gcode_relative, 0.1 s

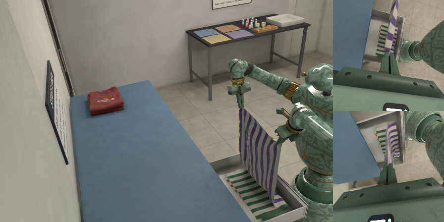R 483 -179 1168, 0 30 -95, -100 1 0, 2. L 481 153 1162, -1 -48 -88, -100 1 0, 2. Base. Camera 1231 1000 1986, -23 -83 -51, -94 32 -9

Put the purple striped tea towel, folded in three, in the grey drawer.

T1 G91 G1 X9.1 Y0.0 Z-9.8 A-0.7 B-0.1 C0.0 S0.0
T2 G91 G1 X9.5 Y0.4 Z-10.2 A0.3 B0.0 C0.0 S0.0
